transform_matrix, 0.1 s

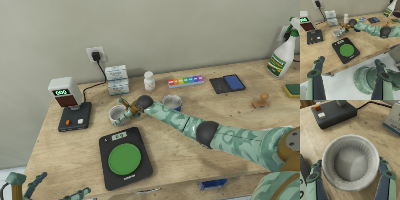R 605 -174 36, 72 22 -66, 29 -96 0, 83, tips 0 -52 95, 0 51 95. L 380 126 301, 25 -74 -62, -94 -34 2, 83, tips 0 50 96, 0 -49 97. Camera 164 96 628, 47 -50 -72, -78 -62 -8
right matrix: 0.633 0.287 0.719 0.605 0.188 -0.958 0.216 -0.174 0.751 -0.002 -0.661 0.036; gripper: 0.083; thumb: 0.000 -0.052 0.095; index: 0.000 0.051 0.095
left matrix: 0.230 -0.939 0.254 0.380 -0.577 -0.342 -0.742 0.126 0.784 0.024 -0.620 0.301; gripper: 0.083; thumb: 0.000 0.050 0.096; index: 0.000 -0.049 0.097

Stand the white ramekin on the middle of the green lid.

right gripper: 0.069; thumb: 0.000 -0.042 0.098; index: 0.000 0.037 0.099
left matrix: 0.229 -0.939 0.255 0.380 -0.577 -0.342 -0.742 0.125 0.784 0.023 -0.620 0.301
